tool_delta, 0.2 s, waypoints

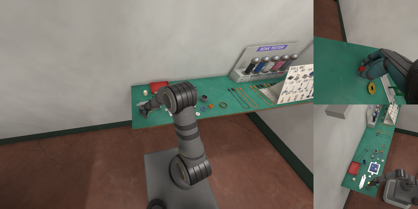R -103 676 458, 0 100 1, -76 0 65, 13, tips 13 25 105, 20 50 106, 5 50 105. Base. Camera 1470, 0 78 63, 100 0 0

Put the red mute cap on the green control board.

R499500495501501500487t501509498i499497499m500497499 B500500500
